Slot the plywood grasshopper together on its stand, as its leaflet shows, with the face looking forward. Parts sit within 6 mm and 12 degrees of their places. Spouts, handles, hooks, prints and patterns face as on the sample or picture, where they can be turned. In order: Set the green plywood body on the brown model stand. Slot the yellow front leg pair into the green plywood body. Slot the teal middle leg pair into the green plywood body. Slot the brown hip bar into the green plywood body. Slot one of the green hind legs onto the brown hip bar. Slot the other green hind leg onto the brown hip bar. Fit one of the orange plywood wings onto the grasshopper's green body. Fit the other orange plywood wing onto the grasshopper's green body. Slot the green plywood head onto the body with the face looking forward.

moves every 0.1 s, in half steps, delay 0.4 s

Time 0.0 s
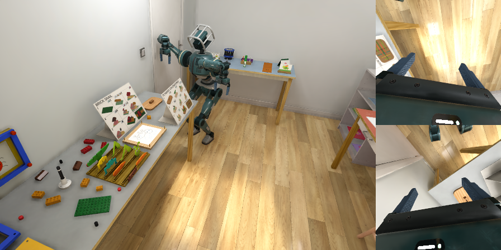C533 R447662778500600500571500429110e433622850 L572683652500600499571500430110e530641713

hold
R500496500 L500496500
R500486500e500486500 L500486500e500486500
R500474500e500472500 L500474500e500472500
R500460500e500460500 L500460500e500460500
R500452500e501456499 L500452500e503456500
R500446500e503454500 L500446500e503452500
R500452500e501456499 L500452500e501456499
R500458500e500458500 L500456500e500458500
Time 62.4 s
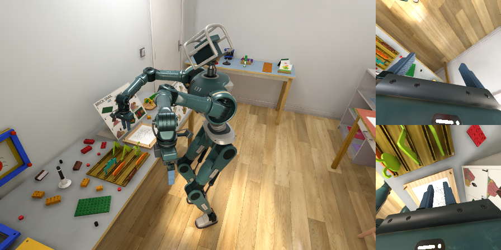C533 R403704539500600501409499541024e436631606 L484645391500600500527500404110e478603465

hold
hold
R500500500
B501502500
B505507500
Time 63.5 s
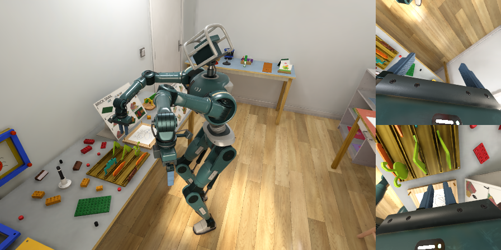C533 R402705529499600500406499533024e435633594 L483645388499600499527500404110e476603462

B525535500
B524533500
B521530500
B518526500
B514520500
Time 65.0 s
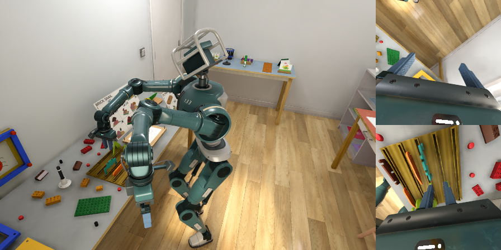C533 R388705492500600501406499533024e422633557 L470645351500600500527500404110e463603425

R510514463
R513520453
R513530450
R511538457
R507542472
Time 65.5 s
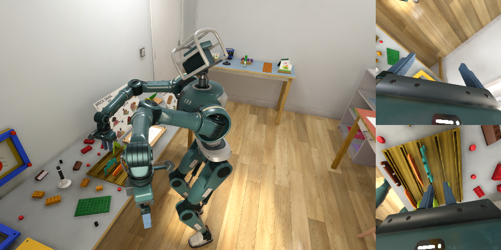C533 R389706489500600501406499533024e422634555 L469645351500600500527500404110e463603425

R502542486
R499536496
R499528498
R500516500
R500510500
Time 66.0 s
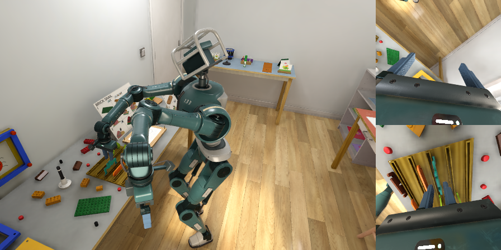C533 R392715479500600501406499533024e424639544 L469645351500600500527500404110e463603425

hold
hold
R500500500500502500476
hold
hold
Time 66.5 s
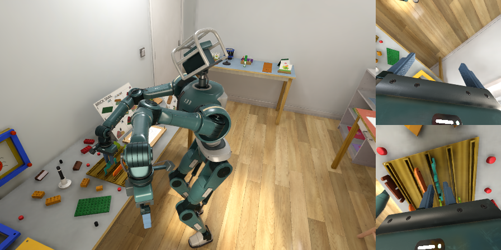C533 R392720478499600501406499533024e425643542 L469645351500600500527500404110e463603425

hold
hold
hold
hold
hold
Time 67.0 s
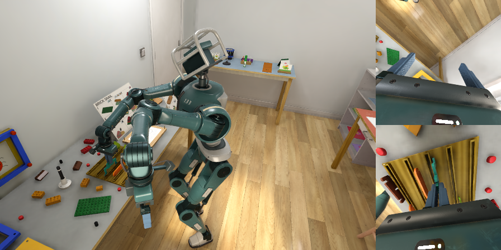C533 R392721478499600501406499534005e425643542 L469645351500600500527500404110e463603425

R500494500
R500484500
R500468500
R501454502
R502436506
R501424514500504500500
R501420532500510500500
R504424552500514500500
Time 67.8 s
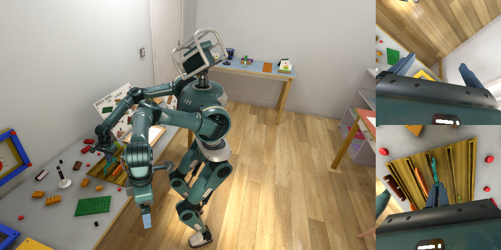C533 R392717478499600500406499534005e424641543 L469645351500600500527500404110e463603425

R506436575500520500500
R508450591502526499500
R507462604502530499500
R509472610503532500500
R510478614503534500500e523476605
